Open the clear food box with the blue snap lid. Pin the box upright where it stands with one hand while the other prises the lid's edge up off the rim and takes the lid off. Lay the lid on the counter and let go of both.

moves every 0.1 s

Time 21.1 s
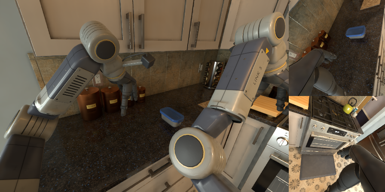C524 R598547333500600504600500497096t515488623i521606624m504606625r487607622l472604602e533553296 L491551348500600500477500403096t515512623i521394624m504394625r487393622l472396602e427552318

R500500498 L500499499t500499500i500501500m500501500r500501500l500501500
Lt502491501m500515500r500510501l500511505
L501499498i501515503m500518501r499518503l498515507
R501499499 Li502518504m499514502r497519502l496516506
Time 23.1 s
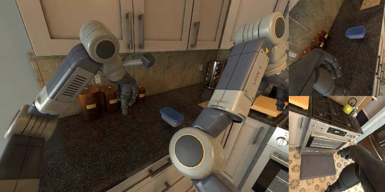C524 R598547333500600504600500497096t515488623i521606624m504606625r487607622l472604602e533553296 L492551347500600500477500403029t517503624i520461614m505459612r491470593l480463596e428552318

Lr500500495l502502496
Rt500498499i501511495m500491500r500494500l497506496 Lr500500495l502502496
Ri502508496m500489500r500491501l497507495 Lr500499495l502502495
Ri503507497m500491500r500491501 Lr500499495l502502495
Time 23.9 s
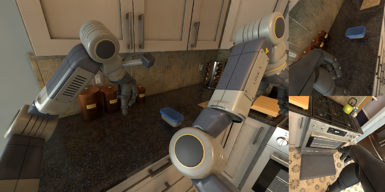C524 R598547333500600504600500497096t515486622i524615620m504595625r488592622l470608600e533553296 L491551347500600500477500403028t517503624i520461614m505459612r491470582l481467586e428552318

Ri501507496 Ll502501495
Ri501507496 Ll502500495
Ri501507496 Ll502500495
Ri500507495 Ll502500495
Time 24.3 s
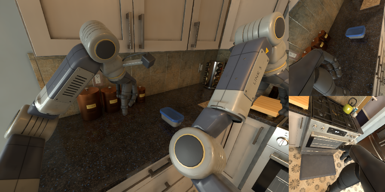C524 R598547333500600504600500497096t515486622i525624615m504595625r488592621l470609600e533553296 L491551347500600500477500403028t517503624i520461614m505459612r491470581l480468580e428552318

Ri500507495 Ll502500495
Ri500507495 Ll502500497
hold
Ri501506495
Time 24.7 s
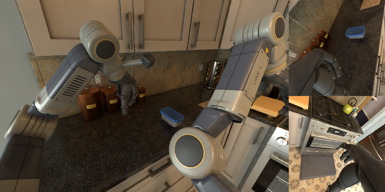C524 R598547333500600504600500497096t515486622i525630610m504595625r488592621l470609599e533553296 L491551347500600500477500403028t517503624i520461614m505459612r491470582l481468577e428552318

R501500497i501506494
Ri501506494
Ri501506494
Ri501506494
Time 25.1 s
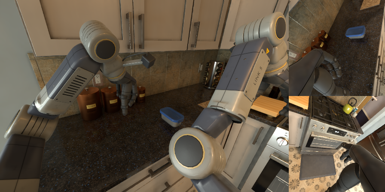C524 R598547332500600504600500497096t515486622i526634607m504595625r488592621l470609599e533553296 L491551347500600500477500403028t517503624i520461614m505459612r491470582l481468577e428552318

Ri501506494
Ri500506494
R499503502502499500500i500506494e495500498 L502501500503500499500
R497510509505497501500i500505494e488501495 L504503503506499498500
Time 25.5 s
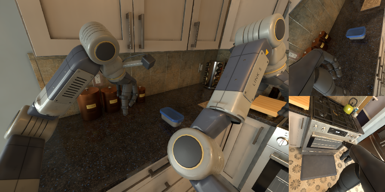C524 R598548334500600506600500498096t515486622i526640601m504595625r488592621l470609599e532553296 L492551348501600503477503403028t517503624i520461614m505459612r491470582l481468577e427552318

R493519517509496501500i501505494e483508494 L506505507510499497500e492506498
R490527524512494501500i501505494e482517495 L508507510514499496500e485506495
R489531528514493502500 L509510511517499495500e484509494
R489532529515492502500 L511511512518499495500e487513496
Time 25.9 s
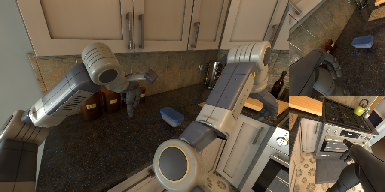C524 R594560346496597524600502508096t515486622i527645595m504595625r488592621l469609599e525559293 L496555354507597524480525405028t517503624i520461614m505459612r491470582l481468577e422555316

R489533529516492502500i500500499e486531495 L512511513519499495500
R489532529516492502500 L513512514519499495500
R489531528516492502500i500498501 L513514514518500496500
R489530528516492502500i500499501 L514515515518501497500e499529502
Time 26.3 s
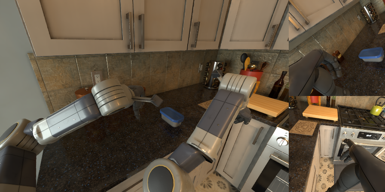C524 R588574360489589545598502521096t515486622i527644596m504595625r488592621l469609599e519572291 L501561362512586550483551416028t517503624i520461614m505459612r491470582l481468577e419563316

R489530527515492502500e496516496 L515516517519501497500e501533502
R489529527515492502500e494528492 L517517520519502497500e501532500
R489529526516493501500e497533492 L519520524518505498500e498531496
R490529526516493502500 L521523528517508500500e498534495
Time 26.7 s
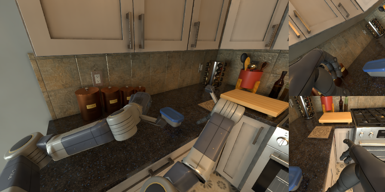C524 R583586373480576562595498533096t515486622i527643596m504595625r488592621l469610599e516584287 L509568373518569570480572434028t517503624i520461614m505459612r491470582l481468577e420576316

R489527525516492502500 L523526532514511501500e501530495
R489527525516492502500 L524528535510514502500e500524495
R490526525516492502500 L522527535504517502500e500513497
R491525524516492502500 L520526532499518502500e499499500
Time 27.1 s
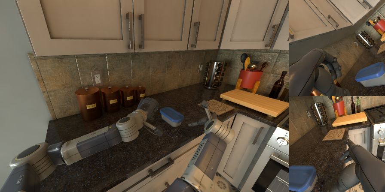C524 R577597385469559575590492543096t515486622i527643596m504595625r488592621l469610599e517596283 L520580388532562571465578448028t517503624i520461614m505459612r491470582l481468577e420586314

R490524523516492502500 L518523530496518502500e502484505
R490523523516492502500 L517519527494518501500e504470508
R491523522515492502500 L514516525493517500500
R492520520514493502500 L512514523493515500500
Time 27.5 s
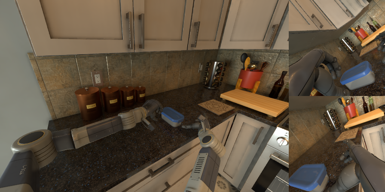C524 R573606395459540582585484551096t515486622i527643596m504595625r488592621l469610599e524609280 L528591398548569554450572452028t517503624i520461614m505459612r491470582l481468577e422574317

R494516515511494502500 L510510519494512500500
R495512510508496501500 L506504514495508499500
R497506505505498501500 L503500507497504499500
hold
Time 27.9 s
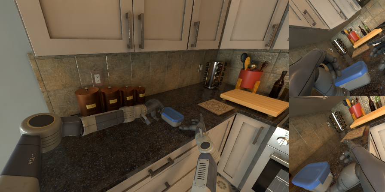C524 R571610399454531583583480553096t515486622i527643596m504595625r488592621l469610598e532617278 L530593403553572545445570453028t517503624i520461614m505459612r491470582l481468577e429561320

hold
hold
R499501500 L501500500
R495506506 L504503502501500499500
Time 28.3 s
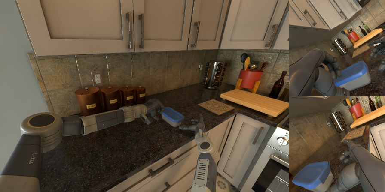C524 R570611400454531583583480553096t515486622i527643596m504595625r488592621l469610598e532617278 L530593404553572545446570453028t517503624i520461614m505459612r491470582l481468577e429561320

R490511513 L506507503502500498500
R487513518 L509510506503500497500
R487512518 L511512507504500496500
R488507517 L511514508505500495500
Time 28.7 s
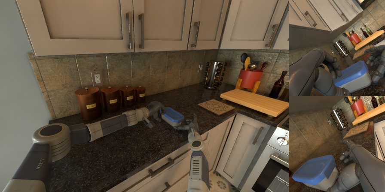C524 R564617408454531583582480553096t515486622i527643596m504595625r488592621l469610598e534616280 L534598407557567548449575457028t517503624i520461614m505459612r491470582l481468577e432572322

R490503515500500500500 L511514508504500495500
R490501514 L511513507504500496500
R491500514 L510511506504500496500
R491500513 L508509504503500497500
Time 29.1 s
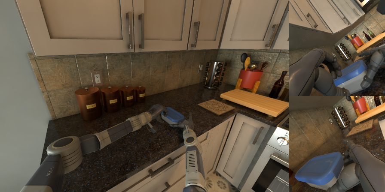C524 R560617415454531583582480553096t515486622i527643596m504595625r488592621l469610598e536612284 L539604411561560551454580461028t517503624i520461614m505459612r491470582l481468577e438586322

R492499511 L505506503502499498500
R496499505
R499498500
L501498498
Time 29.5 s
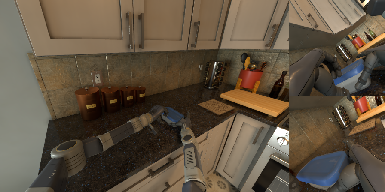C524 R558617417454531583582480553096t515486622i527643596m504595625r488592621l469610598e537610286 L540605412562559552455581462028t517503624i520461614m505459612r491470582l481468577e441589322

hold
Rt500498499m500493500r500493500
Rt502509502m500485500r499484500
Rt503516503m499487501r498487502
Rm500488501r499489501
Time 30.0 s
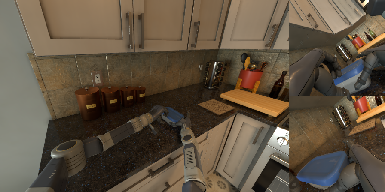C524 R558617417454531583582480553096t516493624i527643596m504583626r486579622l469610598e537610286 L540605412562559552455581462028t517503624i520461614m505459612r491470582l481468577e441589322

Rt502510501m500489501r500489501
Rt500505501m500488500r501487500
Rm500488499r501487499
Rt499510502r501485497
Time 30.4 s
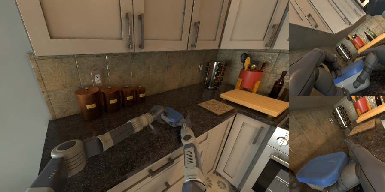C524 R558617417454531583583480553096t519491623i527643596m503578628r486572624l469610598e537610286 L540605412562559552455581462028t517503624i520461614m505459612r491470582l481468577e441589322

Rt498513502r502484496
Rt498517503
Rt497520503
hold
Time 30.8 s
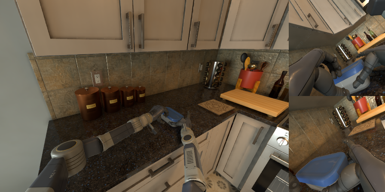C524 R558617417454531583582480553096t520490623i527643596m503577628r486570624l469610598e537610286 L540605412562559552455581462028t517503624i520461614m505459612r491470582l481468577e441589322

hold
R500501499501500499500 L503500502
R500501499501500498500 L507500505
R501501499501500497500 L509500506
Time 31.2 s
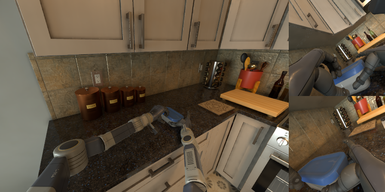C524 R558617418454531584582478553096t522491623i527643596m503577628r486571624l469610598e539611286 L541605413562559552455581462028t517503624i520461614m505459612r491470582l481468577e443589323

R501502499502500497500 L509500506500500500500
R501502499502500497500 L508500505
R501502499502500498500 L507500504
R501501499501500499500
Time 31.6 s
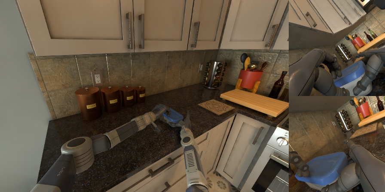C524 R558618418456530584581472552096t522491623i527643596m503577628r486570624l469610598e543615285 L544605416562559552455581462028t517503624i520461614m505459612r491470582l481468577e449587324

R501501499 L502500500
hold
hold
L501501501
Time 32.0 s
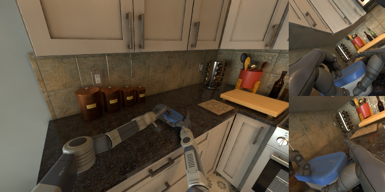C524 R558618418456530584581472552096t523491623i527643596m503577628r486570624l469610598e543615285 L545605416562559552455581462028t517503624i520461614m505459612r491470582l481468577e449587324

L501504502
L501504501
L501504500
hold
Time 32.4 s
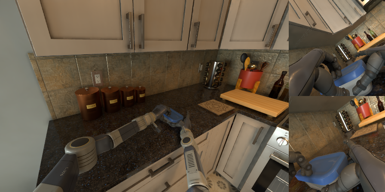C524 R558618418456530584580472552096t523491624i527643596m503577628r486570624l469610598e543615285 L545606417562559552455581462028t517503624i520461613m505459612r491470582l481468577e451587324

Li500500501
Li500499501
Li500499502
Lt501493500i501496504m500492507
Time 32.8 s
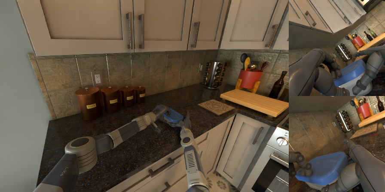C524 R558618418456530584581472552096t523492624i527643596m503577628r486570624l469610598e543615285 L545606417562559552455581462029t517503624i520460614m505459612r491470582l481468577e451587324

Li505485508m500486509
Li506485507m499485509
Li507485506m499485507
Li502483505m499489505
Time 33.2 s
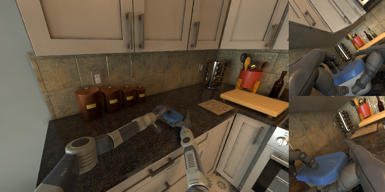C524 R558618418456530584580472552096t523491624i527643596m503577628r486570624l469610598e543615285 L545607417562559552455581462040t518496624i527442624m504439624r491470582l481468577e451588324

Li499488503
Li497494501
Li495499500
hold
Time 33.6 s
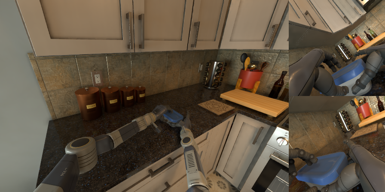C524 R558618418456530584580472552096t523491624i527643596m503577628r486570624l469610598e543615285 L545607417562559552455581462047t518496624i523433626m504435626r491470582l481468577e451588324

Li497500500
hold
hold
L496503497505501501500
L492506495510503501500
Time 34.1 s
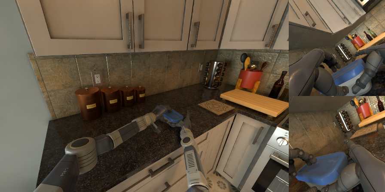C524 R558618418456530584580472552096t523491623i527643596m503577628r486570624l469610598e543615285 L545607417562558553455581463047t518496624i521432626m504435626r491470582l481468577e450589324

L491506495511503501500
L493505496509503501500
L496505497
L498506498502501500500
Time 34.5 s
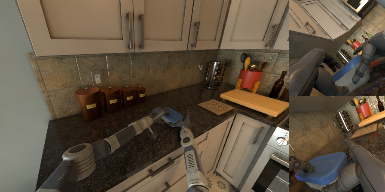C524 R558618418456530584580472552096t523491624i527643596m503577628r486570624l469610598e543615285 L541610416563551558452585477047t518496624i521433626m504435626r491470582l481468577e449594322

L500503499501500500500
hold
Lm500501499
Lm500502499
Lt502486501m500500499
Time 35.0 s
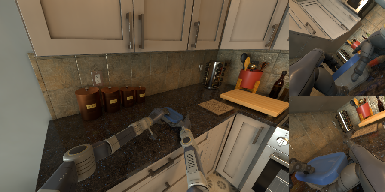C524 R558618418456530584580472552096t523491624i527643596m503577628r486570624l469610598e543615285 L541611416563551558452585478048t518496624i521432626m504435625r491470582l481468577e449594322

Lt501484502m500499500
Lt501486501m500501500
Lt501486501
Lt502485499i500501499m501503501
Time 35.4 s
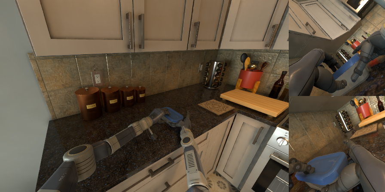C524 R558618418456530584580472552096t523491624i527643596m503577628r486570624l469610598e543615285 L541611416563551558452585478030t520479626i521432626m504435625r491470582l481468577e449594322

Lt501486499
Lt501491499m501503500
Lm500502499
Lt499496499m499502498
Lt498493498i500500501m499501498
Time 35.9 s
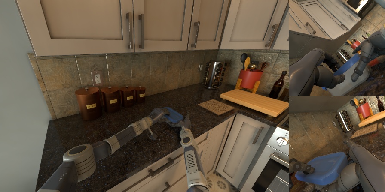C524 R558618418456530584580472552096t523491624i527643596m503577628r486570624l469610598e543615285 L541611416563551558452585478017t520466625i521433625m504435625r491470582l481468577e449594322

Lt497491497m499501498
Lt497490497i500501501
Lt497489496i499502500
R501501499 Lt497489496i499504499m500504499
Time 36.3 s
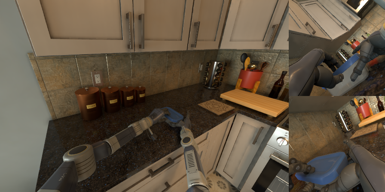C524 R558618418456530584581472552096t523492624i527643596m503577628r486570624l469610598e543615285 L541611416563551558452585478016t518463624i521431626m503433625r491470582l481468577e449594322

hold
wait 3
L500497499501500499500
L500496499
L500495499501500498500
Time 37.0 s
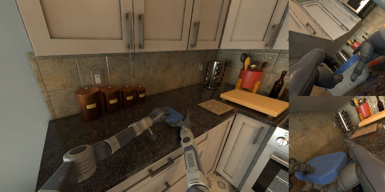C524 R558618418456530584581472552096t525492624i527643596m503577628r486570624l469610598e543614285 L541611416564550559453585478015t517463624i520431626m503434625r491470582l481468577e449595321

L499494499502500497500
L499495498502500497500
L500496498501500498500t497505502i501499500m501499501
L501497498501500499500t496510503
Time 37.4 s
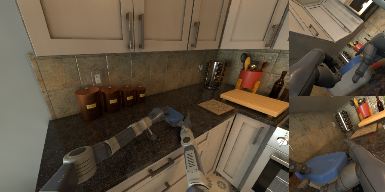C524 R559618418456530585581472552096t526493624i527643596m503577628r486570624l469610598e543614285 L541609416566546560456588480009t515460623i520435625m503437624r491470582l481468577e449596321

Lt496512503
Lt497509502
Lt499504501
Lt501496499
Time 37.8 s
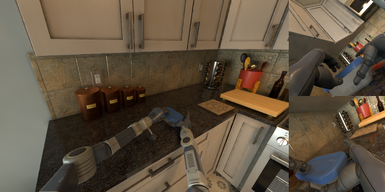C524 R558618418456530585581472552096t524492624i527643596m503577628r486570624l469610598e543615285 L541608416566546560457588481022t511471626i521433625m504436625r491470582l481468577e449596321

Lt502493498
Lt502493498
L501500498t503490497
Lt503489497
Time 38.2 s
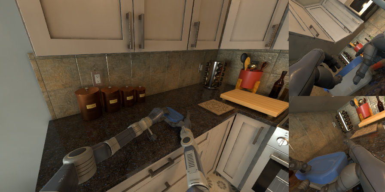C524 R558618418456530585581472552096t524492624i527643596m503577628r486570624l469610598e543615285 L541609416565546560456588480014t513463624i521433625m504436625r491470582l481468577e449596321

Lt504488496
Lt503490497
Lt503493498
L500499498499501499500t502497499
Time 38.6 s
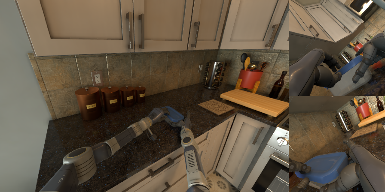C524 R559617418456530585581472552096t525493624i527643596m503577628r486570624l469610598e543615285 L541609416566546560456588480008t515457622i521433625m504436625r491470582l481468577e449597321

L497498497497502498500t501502501
R499502499500500499500 L495495496494503497500t500506502
R500502498501500498500 L496493497491504496500t499509503
R501502498501500498500 L497493499492504496500t498505501
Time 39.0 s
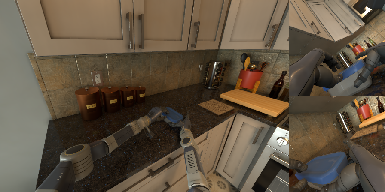C524 R558618418456530585580471552096t524492624i527643596m503577628r486570624l469610598e544615285 L539607414570548553459588475013t515462624i521433625m504436625r491470582l481468577e447594322

R501502499 Lt499501500
hold
Lt499499500
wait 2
Lt499507500i500505501m500505501
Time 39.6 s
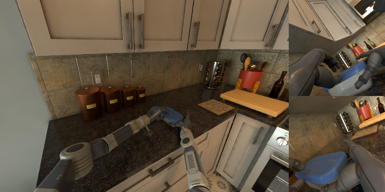C524 R558618418456530585580470552096t525492624i527643596m503577628r486570624l469610598e545616285 L539606415572548550460588473014t513463625i521433625m504436625r491470582l481468577e447592322

Lt499512500i501507499m500508497
Lt498518501i500508499m500509497
Lt497520501i500509498m500509496
Lt497520499i499508498m500508497
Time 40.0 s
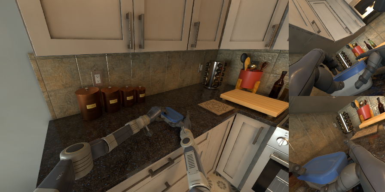C524 R558618418456530585580470552096t525492624i527643596m503577628r486570624l469610598e545616285 L539606415572548550460588473023t511481625i521442625m504446622r491470582l481468577e447592322

Lt498515498i499508497
Li499507498m500503499
Li500505498
Li500503499
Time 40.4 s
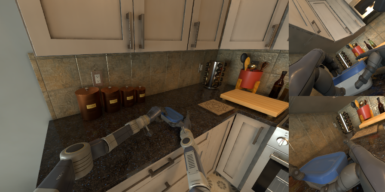C524 R558618418456530585580470552096t525492624i527643596m503577628r486570624l469610598e545616285 L539606415572548550460588473029t509496623i521452621m504451620r491470582l481468577e447592322

hold
hold
L505499501499500498500
L509498504498500495500
L512500505498501494500
